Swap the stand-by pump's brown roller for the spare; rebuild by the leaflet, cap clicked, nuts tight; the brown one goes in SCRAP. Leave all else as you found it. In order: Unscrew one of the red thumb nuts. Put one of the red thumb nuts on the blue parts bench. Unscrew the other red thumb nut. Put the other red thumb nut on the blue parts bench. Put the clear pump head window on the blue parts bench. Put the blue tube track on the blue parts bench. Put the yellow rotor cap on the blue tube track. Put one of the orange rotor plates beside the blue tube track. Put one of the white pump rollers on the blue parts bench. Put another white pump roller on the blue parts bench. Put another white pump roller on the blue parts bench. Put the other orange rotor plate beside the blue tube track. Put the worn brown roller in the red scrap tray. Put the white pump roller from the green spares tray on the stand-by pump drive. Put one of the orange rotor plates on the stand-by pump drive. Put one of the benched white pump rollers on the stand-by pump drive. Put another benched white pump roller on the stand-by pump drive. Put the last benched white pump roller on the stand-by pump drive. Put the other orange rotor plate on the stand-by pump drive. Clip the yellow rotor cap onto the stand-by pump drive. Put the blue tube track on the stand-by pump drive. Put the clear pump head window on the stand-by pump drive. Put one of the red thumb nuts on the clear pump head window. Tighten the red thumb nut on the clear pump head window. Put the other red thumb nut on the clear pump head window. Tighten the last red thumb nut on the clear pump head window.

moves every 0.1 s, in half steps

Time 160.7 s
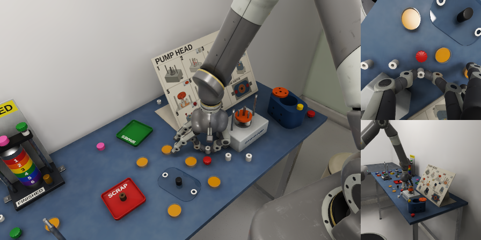C543 R507671397496600500401496513012t500481675i530612667m500516677r470612667e546515365

R520440500502476501500t500509497i500492505m500485495r500492505
R536426502502454501500i500492505r500492505
R558426503500440500500t500511496i500492505m500482493r500492505
R574436505497434500500t500513495i500491504m500480491r500491504
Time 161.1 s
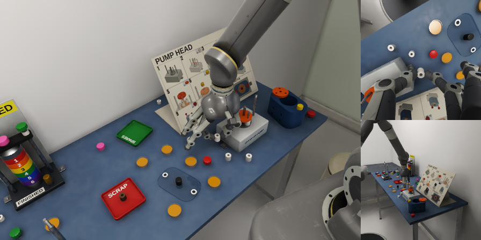C543 R515656397496600500402496482013t500480675i530603673m500517678r470603673e559506357

R578444513497434500500t500514495i500493504m500478491r500494503
R578448523499438502500t500516494i500494503m500476489r500496502
R569448534499454502500m500475489r500497501
R563450547497472500500t500515494m500476489
